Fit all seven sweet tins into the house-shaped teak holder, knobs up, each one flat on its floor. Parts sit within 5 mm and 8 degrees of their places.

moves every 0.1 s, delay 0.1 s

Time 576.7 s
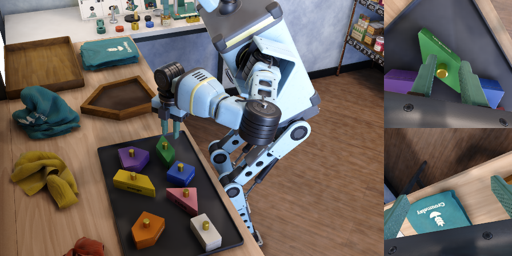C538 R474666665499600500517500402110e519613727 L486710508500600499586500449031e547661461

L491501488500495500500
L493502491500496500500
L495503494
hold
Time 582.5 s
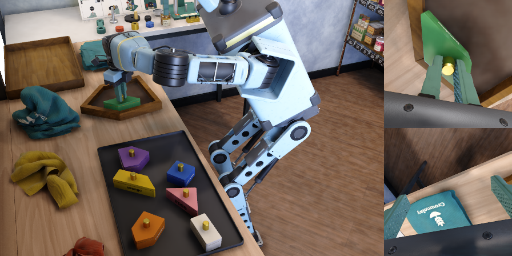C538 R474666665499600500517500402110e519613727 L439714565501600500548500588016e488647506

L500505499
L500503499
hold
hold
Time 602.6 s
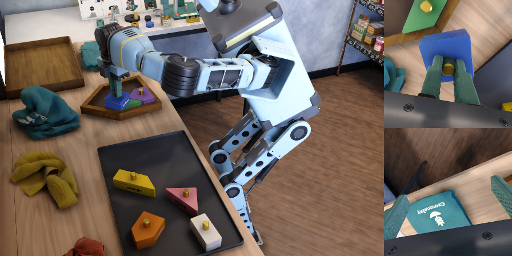C538 R474666665499600500517500402110e519613727 L436697549501600499573499431016e493647497

L464502545500498501500
L468504539500498501500
L476508529
L485511517
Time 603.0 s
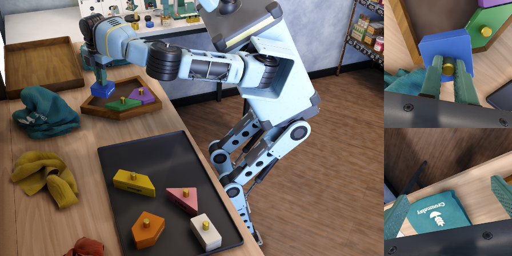C538 R474666665499600500517500402110e519613727 L420698568501600499575499434016e481649521

L492517507
L497520501
L499514499
L500505499
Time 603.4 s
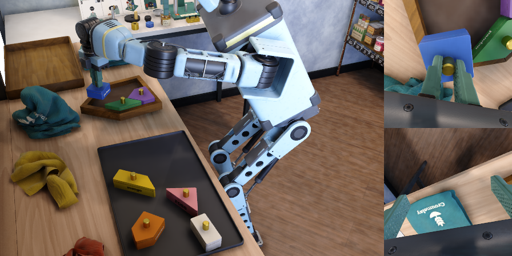C538 R474666665499600500517500402110e519613727 L416705573500600499575499434016e479653528

hold
hold
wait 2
L500499499
hold
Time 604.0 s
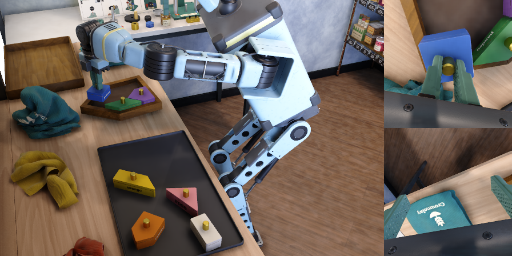C538 R474666665499600500517500402110e519613727 L416706572500600499575499434016e478653527

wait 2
L500501500
L500502500500499500500
L500503500
L500504500
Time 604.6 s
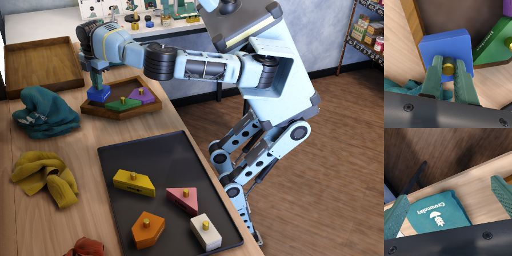C538 R474666665499600500517500402110e519613727 L416706572500600499576499435016e479654527

L500505500
L500506499
L500506499
L500506500
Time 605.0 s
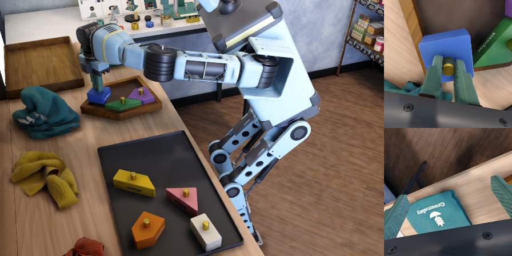C538 R474666665499600500517500402110e519613727 L416708572500600499576499435016e478655527

L500505501
L500505500
L500505500
L500505499
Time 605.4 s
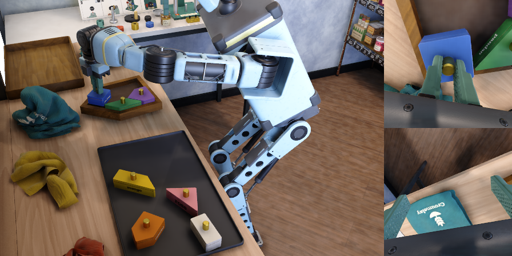C538 R474666665499600500517500402110e519613727 L416711572500600499576499435016e478656526

L499505500
L498505499
L498506499
L499506499
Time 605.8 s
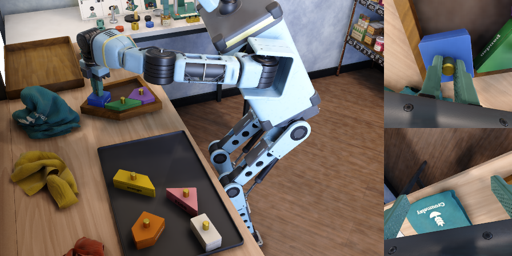C538 R474666665499600500517500402110e519613727 L416713572500600499576499435016e478657526

L499505499500499500500
L499505499
L499504499
L499502499
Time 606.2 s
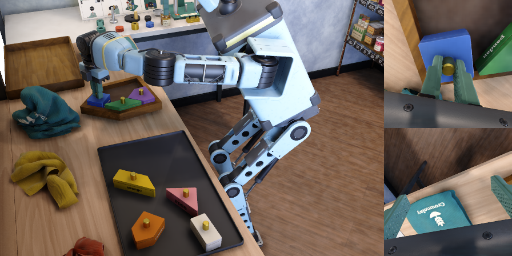C538 R474666665499600500517500402110e519613727 L415716571500600500576499436016e478658526

hold
hold
L499500499500500500515
hold
hold
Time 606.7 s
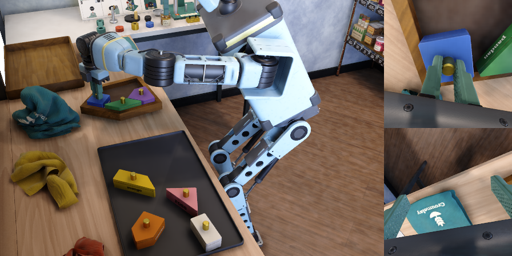C538 R474666665499600500517500402110e519613727 L415716571500600500576499435020e478659527

hold
hold
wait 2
L501486500
L501474499
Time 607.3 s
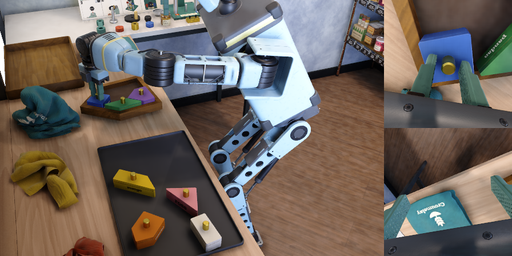C538 R474666665499600500517500402110e519613727 L415716571500600500576499435031e478659527

L503474493
L507484483500499500500
L512490468500498500500e510490467
L516494454500497500500e515492455
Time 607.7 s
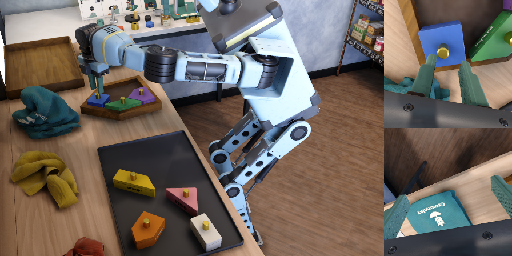C538 R474666665499600500517500402110e519613727 L416707568500600499577500436031e479654523

L520497445500496500500e522495447
L523499440500496500500e526497446
L523501439500496499500e530499449
L523500439500497499500
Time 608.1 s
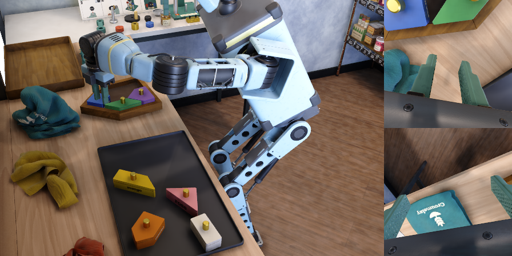C538 R474666665499600500517500402110e519614727 L425705546500600499580500440031e489651502

L523501438500497499500
L523500438500496500500
L523499439500496500500
L523500439500496499500
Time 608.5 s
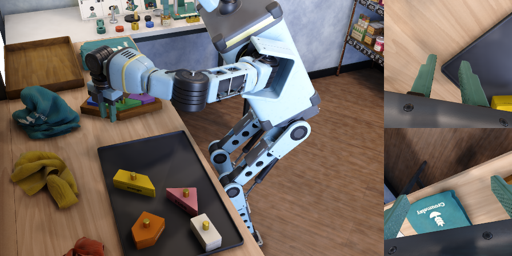C538 R474666665499600500517500402110e518613727 L436705519500600500583500444031e504653483

L523500438500496499500e537503473
L523500438500497500500
L523500438499497500500
L523500438499496500500
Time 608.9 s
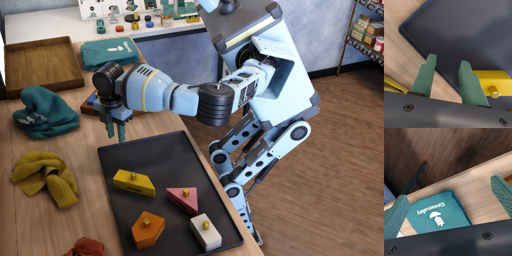C538 R473666665499600500517500402110e518614727 L446705493500600500586500449031e520655471

L523500439500496500500
L523501439500496500500e526503489
L523501439500496499500
L523500438500496499500
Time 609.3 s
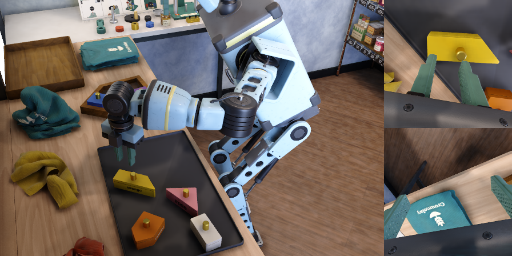C538 R474666665499600500517500402110e519614727 L457705467500600500589500454031e534658465

L523500438499497500500
L523500438499497500500
L522502443499496500500
L519504450500496500500
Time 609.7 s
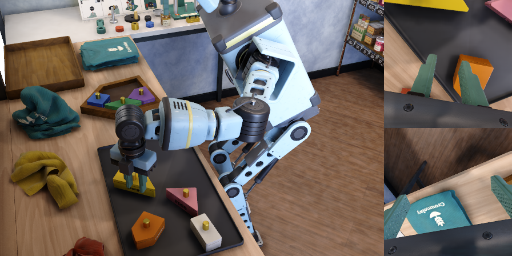C538 R474666665499600500517500402110e519614727 L467705441500600500591500458031e541660463

L513507463
L508508477499499500500
L503505489
hold
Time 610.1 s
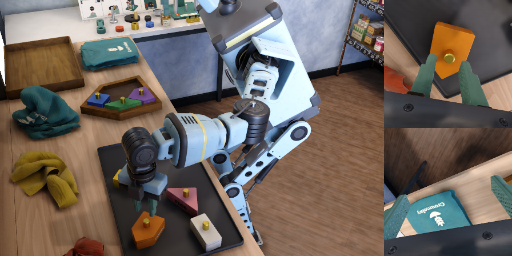C538 R474666665499600500517500402110e519614727 L474708424500600501592500462031e541661463

L499500500
hold
hold
hold
L499506500
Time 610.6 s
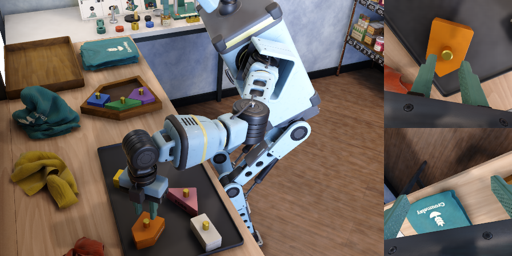C538 R474666665499600500517500402110e519614727 L474708423501600500592499462031e540661463

L499513500
L499518500e500502500
L500519500500501500500
L500517500
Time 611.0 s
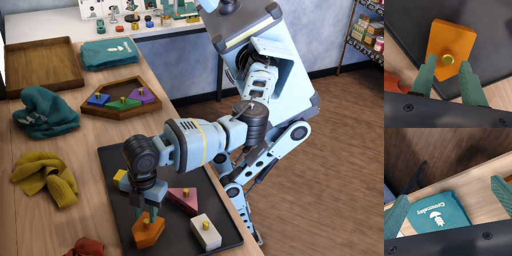C538 R474666665499600500517500402110e519614727 L474713423501600500592499462031e540662463

L500514500
L499507500
hold
hold
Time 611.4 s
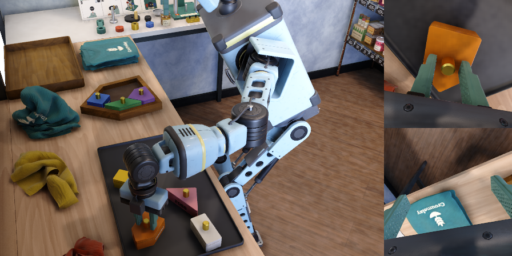C538 R474666665499600500517500402110e519613727 L474719423500600500592500461031e541664462

hold
L501500500500500500482
hold
L500500500
hold
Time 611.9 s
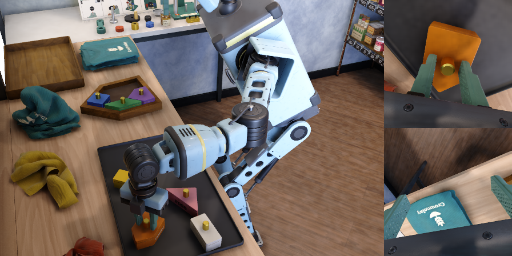C538 R474666665499600500517500402110e519613727 L474719423500600500592500461031e541664462

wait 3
L500500500500500500496
hold
hold
L500482500
L500464501500499500500
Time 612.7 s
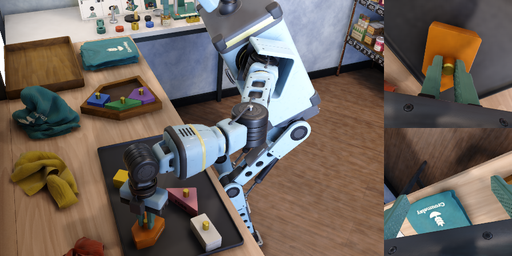C538 R474666665499600500517500402110e519613727 L474719423500600500592500461016e541664462

L497455509500495500500
L495457518500490499500
L491468533500482500500
L487481546501475500500
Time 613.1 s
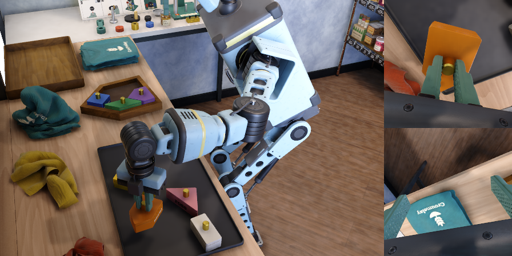C538 R474666665499600500517500402110e519613727 L473702427501600500595499468016e540659463

L485491555501469500500e500496500
L483497559501467500500e496495501
L483500562500465500500e493494503
L482501564501464500500
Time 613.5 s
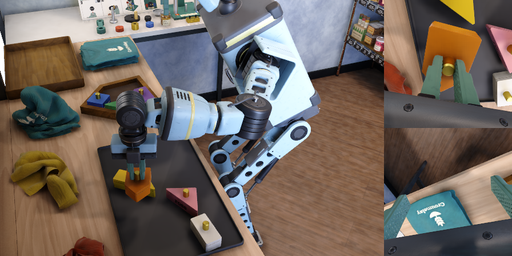C538 R474666665499600500517500402110e519613727 L466697449501600500599499510016e540657463

L482500565501464500500
L481498565501464500500
L482501565500464500500
L481501565500463500500e471489514
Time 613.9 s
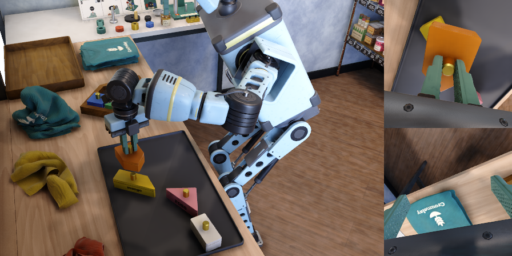C538 R474665665499600500517500402110e519614727 L458697476501600500581499559016e533655466

L481500565501463500500e469487517
L482499564501464500500e467489520
L482500564500464500500e465490524
L482499563500464500500e465487528
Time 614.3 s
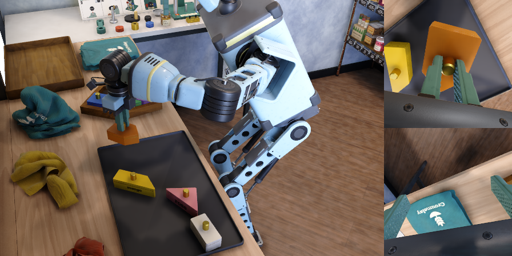C538 R474666665499600500517500402110e518613727 L449697503501600500540500592016e519650473

L482500564500463500500e465487532
L482499564501463500500e465488536
L482500563501464500500e466491539
L481499564500464500500e467491544
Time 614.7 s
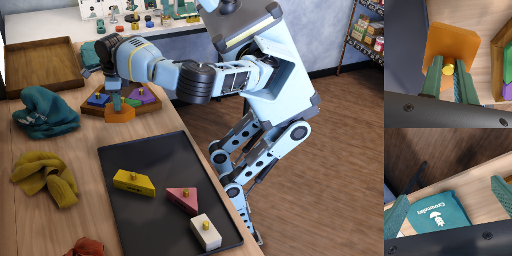C538 R474666665499600500517500402110e518613727 L441697531501600500487500599016e504645486

L482500565500463500500e469490549
L482499563500464500500
L482499564500464500500
L482500563500464500500
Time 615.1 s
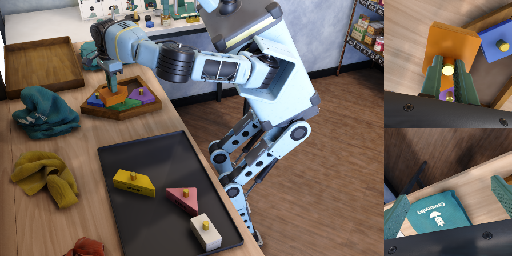C538 R474666665499600500517500402110e519613727 L433697558501600500438501579016e490641506

L483502560500466501500
L485504554500469501500
L489507539500477500500
L492511525500486500500
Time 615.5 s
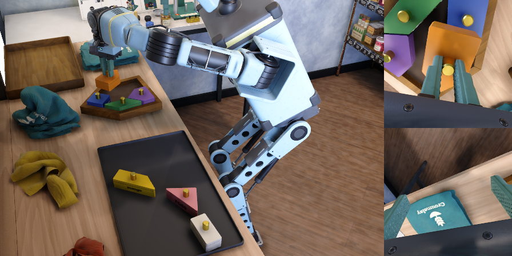C538 R473666665499600500517500402110e519613727 L425698583501600500408501540016e481642531

L495516512501493500500
L499521503
L500515499
hold
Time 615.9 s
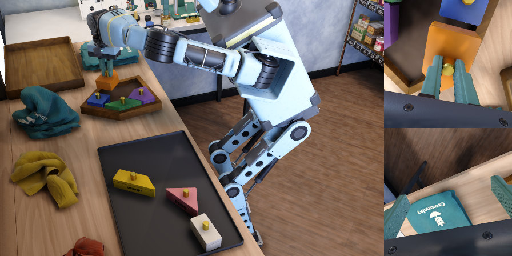C538 R474666665499600500517500402110e519613727 L422705590501600501404501527016e479646538

hold
hold
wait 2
L500501500499499501500
L500502499
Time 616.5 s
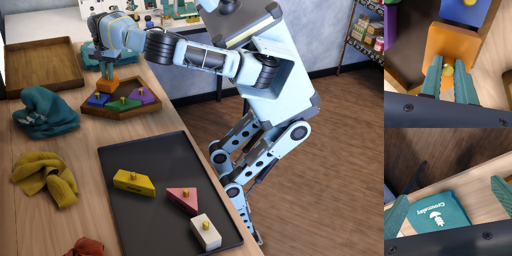C538 R474666665499600500517500402110e519614727 L422706590501600501404501527016e479646537

L501504500
L500505500
L500505500
L500505500
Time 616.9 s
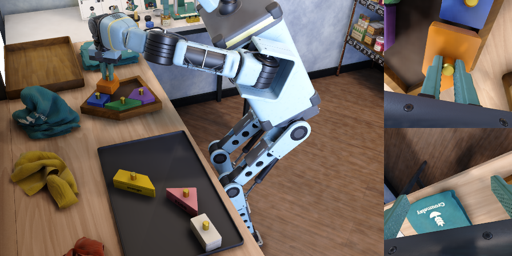C538 R474666665499600500517500402110e519614727 L423708590500600500403500526016e479647537

L500505500
L500505500
L500505500
L500505500
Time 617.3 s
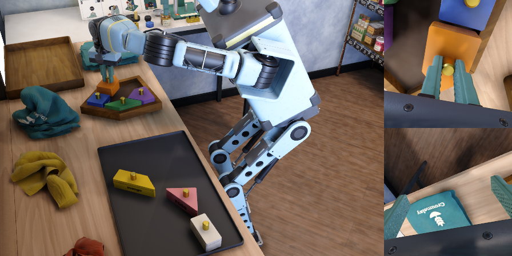C538 R474666665499600500517500402110e519614727 L423710590500600500404500526016e478648537

L499505500
L499505500
L498505500
L498505499
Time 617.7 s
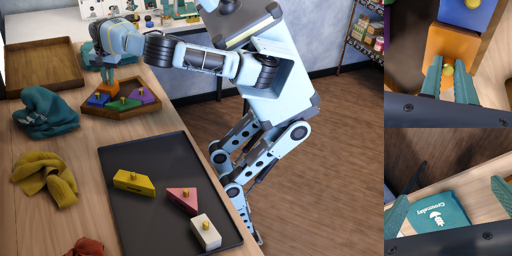C538 R474666665499600500517500402110e519614727 L422712590500600500404500526016e478649537

L497505499
L497505499500499500500
L498505500
L498505500
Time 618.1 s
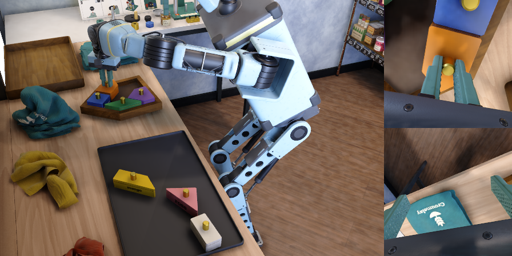C538 R474666665499600500517500402110e519614727 L421715590500600500403500526016e478651538

L498503500
hold
hold
L499500500500500500515
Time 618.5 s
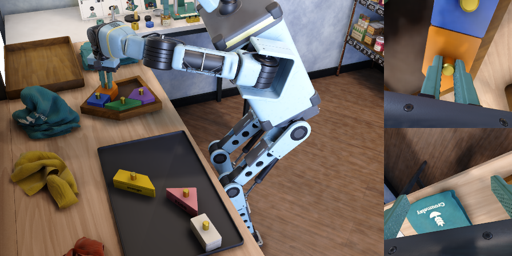C538 R474666665499600500517500402110e519614727 L421716590501600500403501526016e477652538

hold
hold
hold
hold
hold
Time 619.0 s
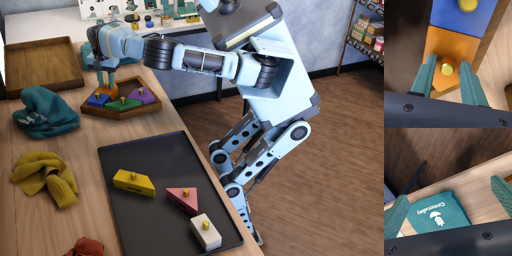C538 R474666665499600500517500402110e519614727 L420716590501600500403501526031e477652538

L500486500
L501474499
L505475493
L509484484500501500500
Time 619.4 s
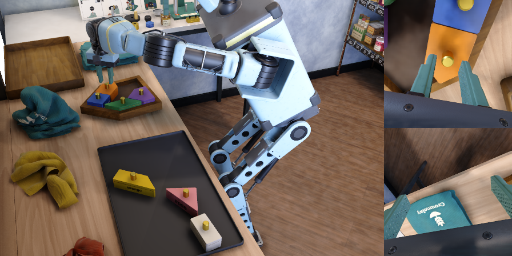C538 R474666665499600500517500402110e519613727 L421709589501600500403501526031e478649538

L516491468500502500500
L522494456500503500500e514484449
L527497447500504500500
L530499442500505500500
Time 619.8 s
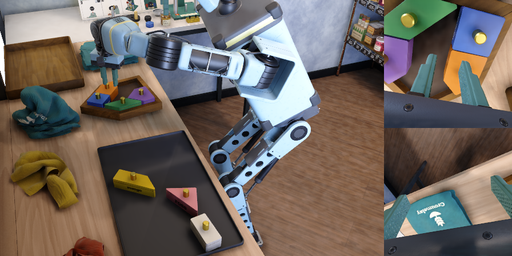C538 R473666665499600500517500402110e519614727 L429705575500600500404500529031e482643524

L531501440500505500500
L531500440500504499500
L531500440500504499500
L531501440500504499500e540502451
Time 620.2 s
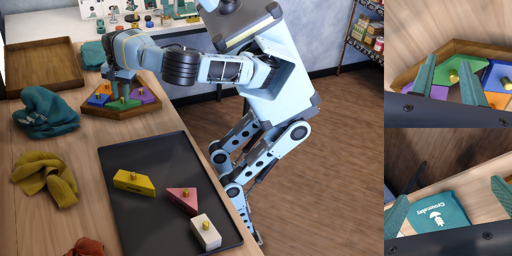C538 R474666665499600500517500402110e519613727 L443705550500600500406500535031e495641498

L531500439499504500500
L532500440499504500500
L531501441500505499500
L531501440500505499500
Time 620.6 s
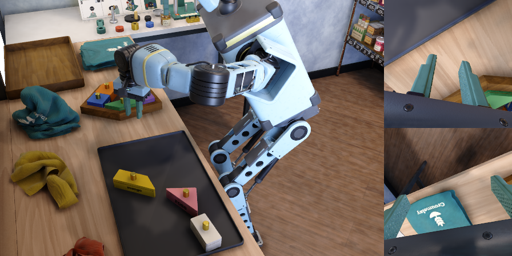C538 R474666665499600499517500402110e519613727 L457705524500600500409500541031e514643478

L531500440499504499500e550515472
L532500440499504499500e552520475
L531500441500504500500e551527479
L531500439500504500500
